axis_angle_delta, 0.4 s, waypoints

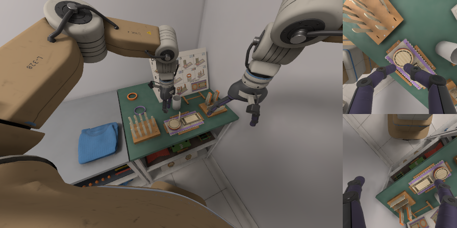R 399 -94 267, 0 0 -100, 0 100 0, 126, tips 0 -74 146, 0 74 147. L 462 170 160, 0 0 -100, 100 2 0, 12, tips 0 15 146, 0 -14 146. Base. Head 19 50. Camera 94 25 588, 61 21 -77, 32 -95 0

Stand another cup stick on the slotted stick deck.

right position: 0.0 0.0 0.0; rotation: 0.02 1.00 -0.08 0.1; index: 0.0 0.0 0.0
left position: -3.7 6.0 -0.5; rotation: 0.00 0.01 1.00 31.8; gripper: 1.3; thumb: 0.0 0.0 0.0; index: 0.0 0.0 0.0
base: 0.0 0.0 0.0
head: 0.1 0.0
